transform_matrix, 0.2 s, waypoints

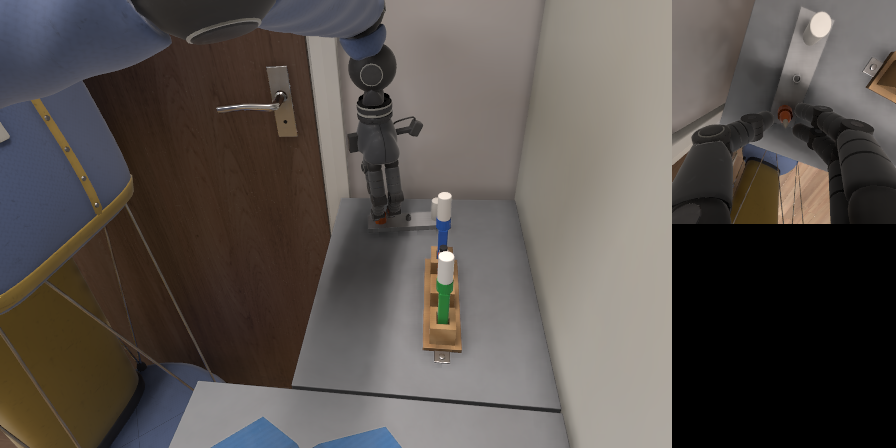R 627 272 54, 1 0 -100, 49 -87 1, 26, tips 0 -25 176, 15 23 178, -15 23 178. Camera 821 -468 590, -29 74 -60, 95 30 -9
matrix: 0.872 0.490 0.006 0.627 0.490 -0.872 -0.003 0.272 0.003 0.006 -1.000 0.054; gripper: 0.026; thumb: 0.000 -0.025 0.176; index: 0.015 0.023 0.178; middle: -0.015 0.023 0.178

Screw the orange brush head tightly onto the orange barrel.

matrix: 0.872 0.490 0.008 0.627 0.490 -0.872 -0.002 0.272 0.006 0.006 -1.000 0.041; middle: -0.015 0.024 0.178
